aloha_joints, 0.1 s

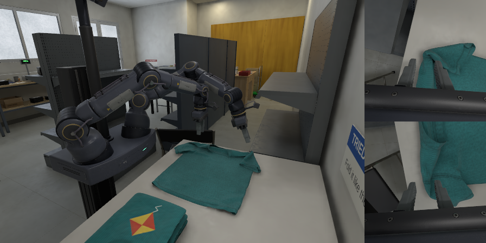R joints -50 76 12 52 -25 72 66, 393 280 897, 0 0 -100, 0 -100 0, 33. L joints 33 52 45 79 -70 53 -139, 640 284 897, 38 0 -93, 16 -98 6, 33. Torso joints 502. Base. Camera 770 -631 1302, -44 83 -33, 89 46 -3
[0.571, 0.908, 0.794, 1.376, -1.230, 0.921, -2.429, 0.30, -0.875, 1.321, 0.210, 0.899, -0.429, 1.252, 1.160, 0.30, 0.502, 0.000, 0.000, 0.000]

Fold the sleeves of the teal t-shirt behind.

[0.569, 0.908, 0.794, 1.376, -1.229, 0.922, -2.427, 0.27, -0.863, 1.299, 0.210, 0.937, -0.431, 1.238, 1.151, 0.35, 0.502, 0.000, 0.000, 0.000]
